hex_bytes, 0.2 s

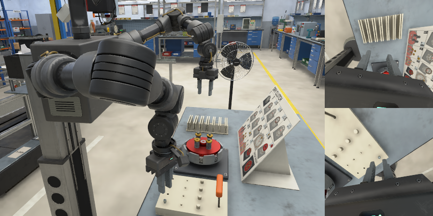R -3 481 591, 0 100 0, -66 0 -76, 22. L 203 353 1128, 0 100 0, 83 0 -56, 46. Base. Camera 575, -1 36 93, 100 2 0

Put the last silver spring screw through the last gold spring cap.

7F980887180B7F9646CDE80080080080080080095F800800800
